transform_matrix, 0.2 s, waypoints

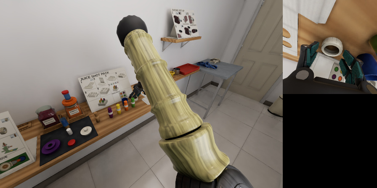R 818 -536 34, 48 10 -87, -21 98 0, 74. Base. Head -39 34. Camera 120 -56 637, 64 -52 -56, -63 -78 0
matrix: -0.853 -0.211 0.477 0.818 -0.186 0.977 0.100 -0.536 -0.488 -0.003 -0.873 0.034; gripper: 0.074
base: 0.000 0.000 0.000
head: -0.684 0.599

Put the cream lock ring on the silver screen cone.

matrix: -0.777 -0.211 0.593 0.814 -0.167 0.977 0.128 -0.537 -0.607 0.000 -0.795 0.034
base: 0.000 0.000 0.001
head: -0.682 0.599
